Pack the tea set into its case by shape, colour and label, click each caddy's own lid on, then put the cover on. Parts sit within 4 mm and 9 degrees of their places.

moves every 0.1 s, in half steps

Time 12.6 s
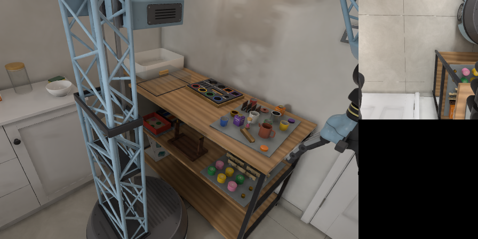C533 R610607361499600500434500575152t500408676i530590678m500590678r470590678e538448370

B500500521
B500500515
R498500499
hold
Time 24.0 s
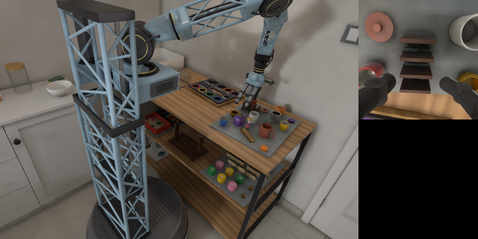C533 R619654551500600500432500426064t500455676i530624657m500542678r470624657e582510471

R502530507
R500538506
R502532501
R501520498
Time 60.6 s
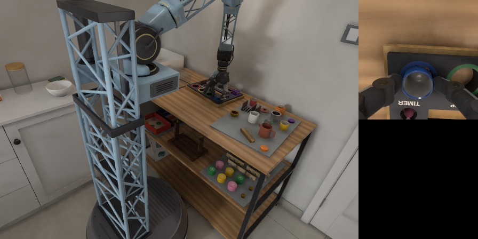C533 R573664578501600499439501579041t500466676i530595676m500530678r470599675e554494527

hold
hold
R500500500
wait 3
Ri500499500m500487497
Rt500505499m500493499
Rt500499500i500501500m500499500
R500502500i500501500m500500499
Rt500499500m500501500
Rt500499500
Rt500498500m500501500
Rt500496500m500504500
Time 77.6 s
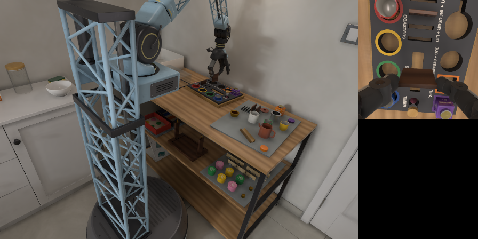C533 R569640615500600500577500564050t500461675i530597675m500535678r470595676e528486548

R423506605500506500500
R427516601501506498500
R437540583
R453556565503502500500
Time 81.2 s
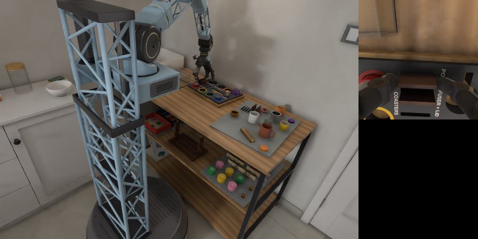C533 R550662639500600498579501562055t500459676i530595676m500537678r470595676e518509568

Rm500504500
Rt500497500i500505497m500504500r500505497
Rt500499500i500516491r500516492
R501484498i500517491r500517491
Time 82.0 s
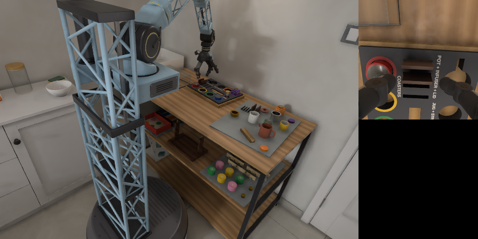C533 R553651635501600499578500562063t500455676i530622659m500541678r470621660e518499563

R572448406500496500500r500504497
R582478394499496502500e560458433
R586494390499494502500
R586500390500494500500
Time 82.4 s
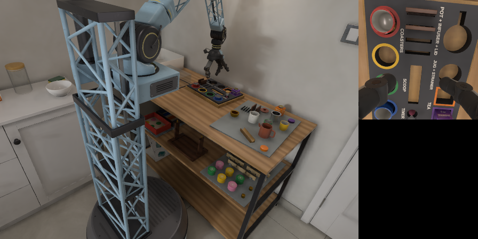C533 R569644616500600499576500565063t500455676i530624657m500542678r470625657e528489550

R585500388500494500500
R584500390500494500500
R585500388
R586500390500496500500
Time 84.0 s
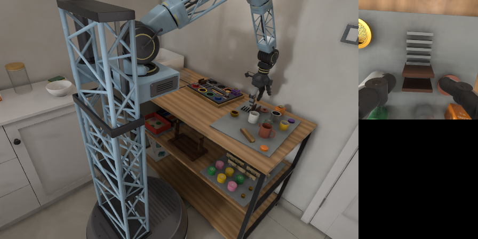C533 R624654547500600500568500574063t500455676i530624657m500542678r470625657e566493507

hold
hold
hold
hold
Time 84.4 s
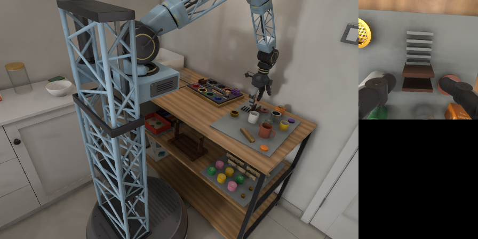C533 R624654547500600500568500574063t500455676i530624657m500542678r470625657e565493507

R500502500
R500518500
R501532498
R501540498
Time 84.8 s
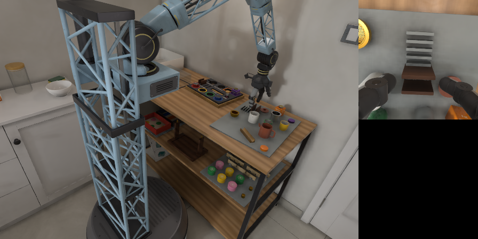C533 R624657546500600500568500574063t500455676i530624657m500542678r470625657e566495508

R500534500
R500522500
hold
R500500500500502500500
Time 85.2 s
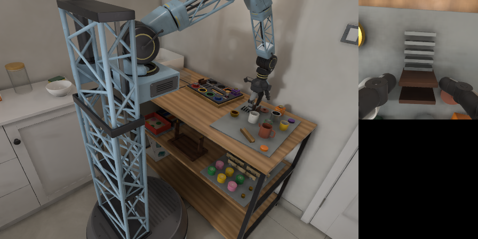C533 R625662546500600500568500574063t500455676i530624657m500542678r470625657e568499509

hold
hold
Rt500503500m500497500
Rt500505500m500495500
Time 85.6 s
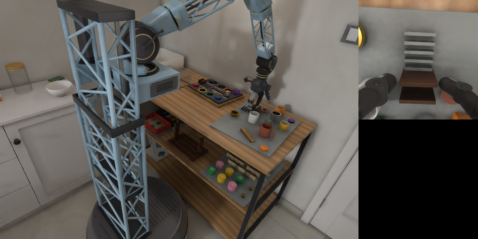C533 R624662546500600500568500573061t500456676i530624657m500540678r470625657e568499509

hold
Rt500505500m500495500
Rt500505500m500495500
Rt500501500m500499500
Rt500504499i500498502m500493498r500498501
Rt500509498i500493506m500486497r500494505
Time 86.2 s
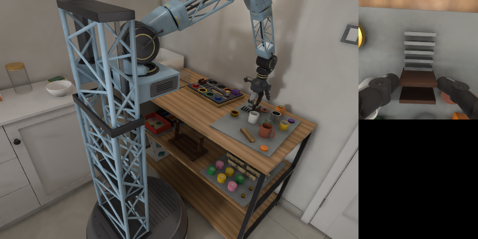C533 R624661546500600500568500573053t500460676i530624657m500537678r470624658e568499509

Rt500512497i500493506m500482495r500493506
Ri500492506m500483496r500492506
R500486500t500512498i500492506m500482496r500492506
R499462502i500492506r500492506
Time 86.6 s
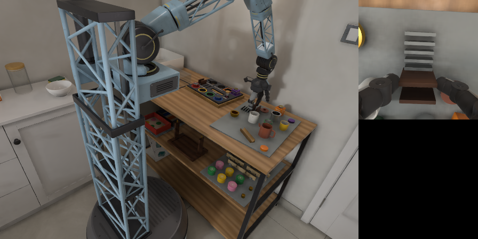C533 R624661546500600500568500573051t500461676i530615665m500535678r470614665e568498509

R491432511i500492505r500492505
R481406526500502500500i500492505r500492505
R460406550500504500500i500492505r500492505
R442426574500504500500i500492505r500492505
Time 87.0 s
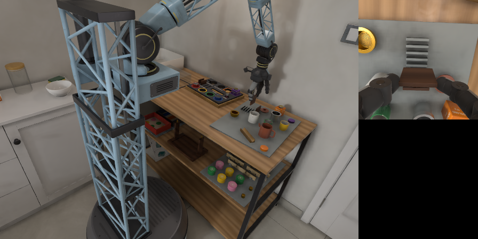C533 R621645551501600500569499572051t500462676i530605671m500535678r470605671e560487509

R426460592499504502500
R423484603499506502500
R420496606500506503500
R419500604502506501500e459500560
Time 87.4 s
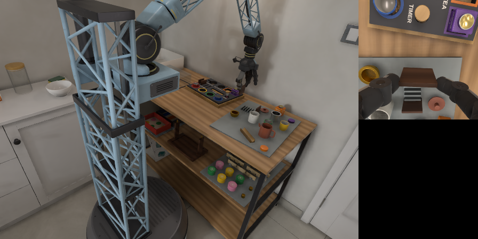C533 R605640570500600500572500569051t500462676i530599675m500535678r470599675e550482521

R417500603500506500500e456502560
R417500603500506500500e454504563
R418500606500506500500
R419500604502506501500
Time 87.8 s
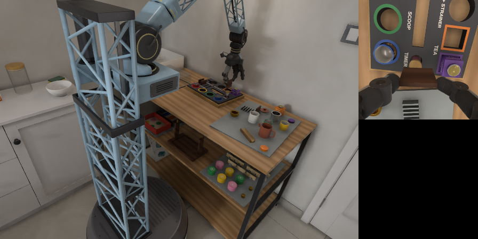C533 R589640591500600500575500566050t500462676i530599675m500535678r470599675e540483533

R419500604502506501500
R422498604502506501500
R419502604500506500500
R420510603
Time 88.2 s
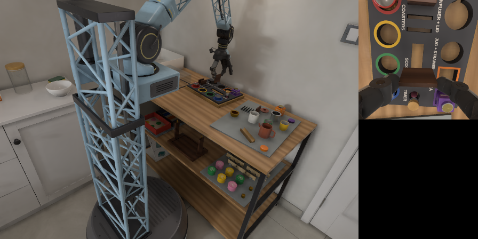C533 R572640611500600500578500563050t500462676i530599675m500535678r470599675e530486546

R426530592500504500500
R442550574
R461560548
R481556526503502500500
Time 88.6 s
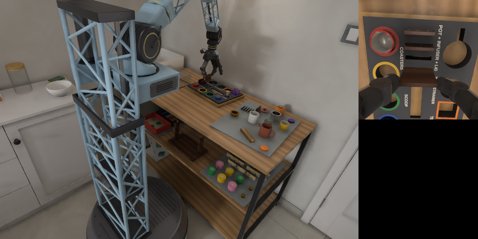C533 R560648626500600499579501561050t500462676i530599675m500535678r470599675e523495557

R494538508
R500520500
hold
hold
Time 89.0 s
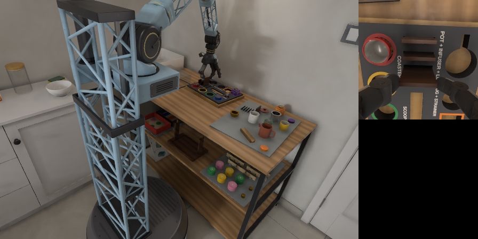C533 R559654628500600500580500561050t500462676i530599675m500535678r470599675e524498559

hold
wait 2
R500502500
R499506502498500499500
R499510502
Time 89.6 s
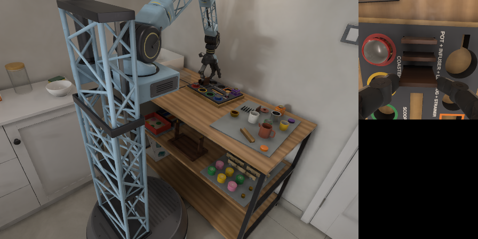C533 R559654628500600500580500561050t500462676i530599675m500535678r470599675e523499559

R499512502
R500512500
R500512500
R500512500
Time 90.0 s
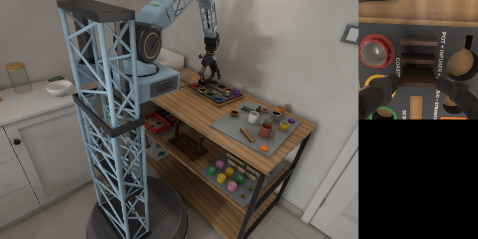C533 R559657628500600500580500561050t500462676i530599675m500535678r470599675e523500561

R500512500
R500512500
R500512500
R498512499
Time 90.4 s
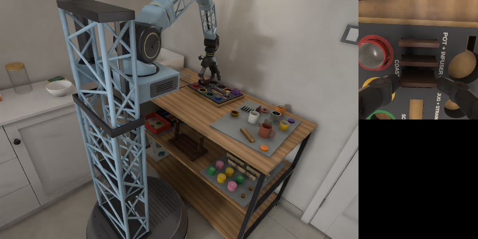C533 R559659628500600500580500561050t500462676i530599675m500535678r470599675e524502561

R500512500
R500512500
R500512500
R500510500
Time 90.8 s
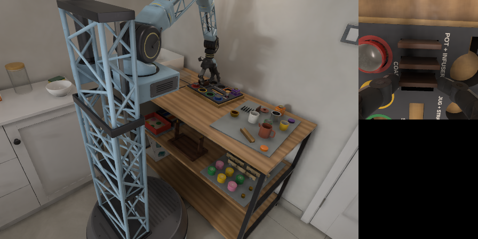C533 R559662628500600500580500561050t500462676i530599675m500535678r470599675e524504562

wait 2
Rt500510498m500485497
Rt500504499m500494499
Rt500499500m500501500
hold
Rt500499500
Rt500499500m500501500
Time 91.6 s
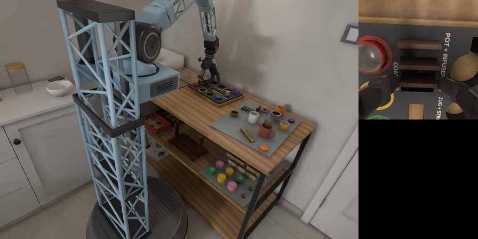C533 R559662628500600500580500561055t500459676i530599675m500538678r470599675e524505562

Rt500497500m500502500
Rt500495500i500507496m500505500r500507496
Ri500514491m500504500r500514491
Rt500498500i500519487r500515491
R501496498r500514490
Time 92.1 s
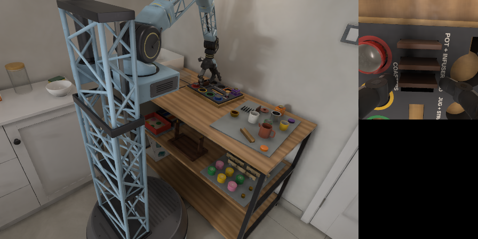C533 R559662628500600500580500561063t500456676i530614665m500541678r470613667e524505562

R503474497499498502500i500512491r500512490
R508450488i500507494r500509492
R530440462500498500500i500505496r500506495
R555450426500498500500
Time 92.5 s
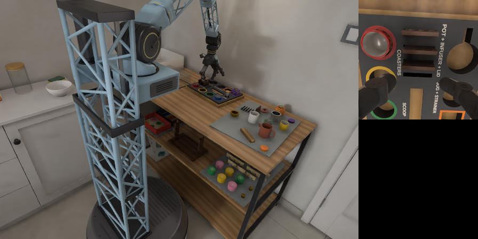C533 R563653623501600500579500562063t500456676i530622659m500542678r470624658e525498559

R579470402500496500500i500504497r500502499
R587488392500494500500i500502498
R588500391500494500500
R586500390499494502500
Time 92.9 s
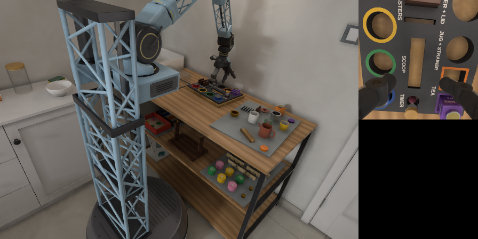C533 R580651603500600500576500565063t500456676i530625657m500542678r470624658e535492546

R588500388499494502500r500501499
R586500390500494500500
R588500391500494500500
R586500390500494500500e558498423
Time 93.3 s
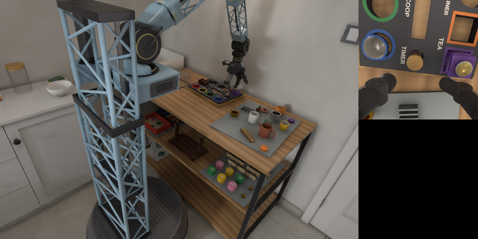C533 R597651581500600500573500568063t500456676i530625657m500542678r470623658e548490532

R588500388498492499500e558500420
R586500390498494499500e553502422
R587498392500494500500e549506424
R587500392500494500500e547510424
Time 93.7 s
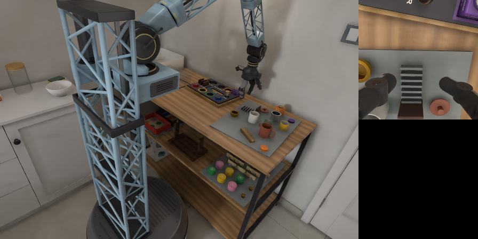C533 R615651560500600500570500572063t500456676i530625657m500542678r470623658e559490516

R581502396
R572504406500496500500
R554512430
R536520455
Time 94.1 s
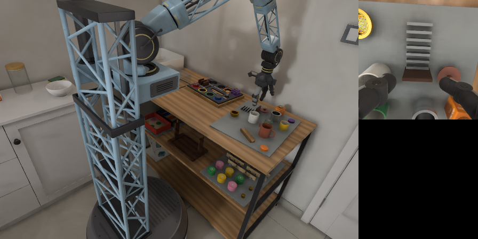C533 R628652543499600500568500573063t500456676i530625657m500542678r470623658e567493503

R517516480
R505506494
hold
hold
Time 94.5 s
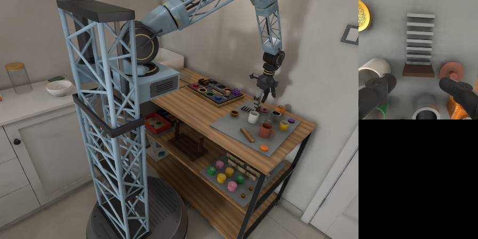C533 R630654541500600500568500573063t500456676i530625657m500542678r470623658e569495502

hold
R500516500
R498532499
R498542499
R500534500
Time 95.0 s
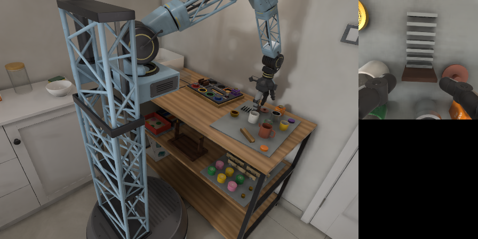C533 R630659541499600500568500573063t500456676i530625657m500542678r470623658e570499503

R500520500
hold
hold
hold
hold
